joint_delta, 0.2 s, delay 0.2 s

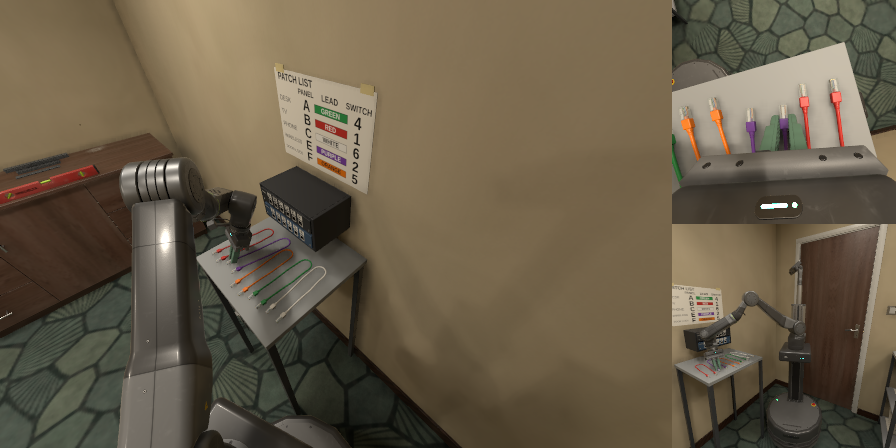R joints 55 66 54 23 71 58, 434 -487 16, 22 34 -91, 84 -54 0, 12. Torso joints 520. Base. Head -67 42. Camera -137 -81 718, 28 -69 -67, -92 -38 0

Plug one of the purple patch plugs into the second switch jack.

R498456504495536516488 B500500500
